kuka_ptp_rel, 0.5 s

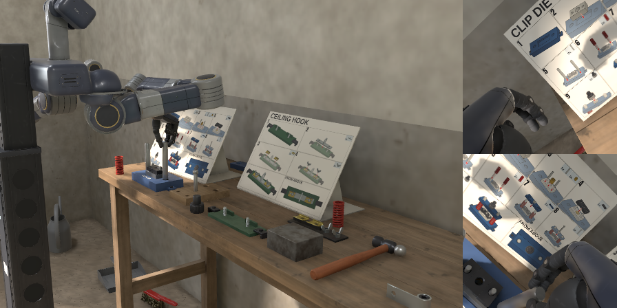R joints 14 100 -85 117 64 -93 93, 385 23 162, 0 -1 -100, 98 17 0, 11, tips 15 32 124, 23 56 125, 7 59 125, -10 43 56, -22 42 51. L joints 94 77 -59 109 80 -87 9, 402 420 201, 0 0 -100, -100 0 0, 36, tips 15 -21 124, 24 -72 125, 7 -72 125, -10 -41 66, -21 -39 60. Torso joints 521. Base. Camera -437 -1570 526, 56 80 -22, 82 -57 0

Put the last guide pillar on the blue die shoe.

R: PTP_REL {A1 -0.54, A2 -1.75, A3 -3.58, A4 0.47, A5 -3.12, A6 1.64, A7 1.84}
R: GRIP(0.0)
L: PTP_REL {A1 0.03, A2 -0.05, A3 -0.03, A4 0.02, A5 -0.04, A6 0.03, A7 -0.03}
L: GRIP(36.2)
